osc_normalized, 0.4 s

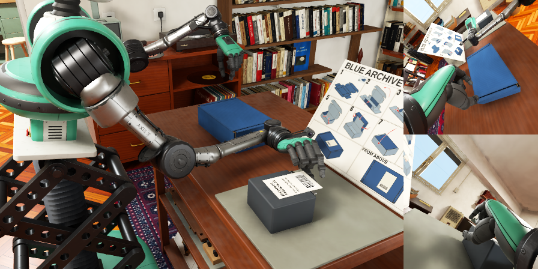R 537 -431 812, -16 -83 -53, -8 -52 85, 20, tips 15 22 125, 15 71 125, 6 43 74, -10 40 66, -22 39 60. L 589 116 904, -1 0 -100, -17 98 0, 17, tips 15 -24 124, 15 -70 125, 6 -44 74, -10 -40 66, -21 -39 60. Base. Camera -4 -962 1298, 37 81 -46, 91 -42 -2

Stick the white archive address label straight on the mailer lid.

[-0.119, 0.014, -0.012, -0.004, -0.013, -0.011, 0.58, 0.000, 0.000, 0.000, 0.000, 0.000, 0.000, 0.000, 0.000, 0.000, 0.000, 0.000, 0.000, 0.000, 0.000, 0.000, 0.000, 0.000, 0.000, 0.000, 0.000, 0.000, 0.64, 0.000, 0.000, 0.000, 0.000, 0.000, 0.000, 0.000, 0.000, 0.000, 0.000, 0.000, 0.000, 0.000, 0.000, 0.000, 0.000, 0.000, 0.000]
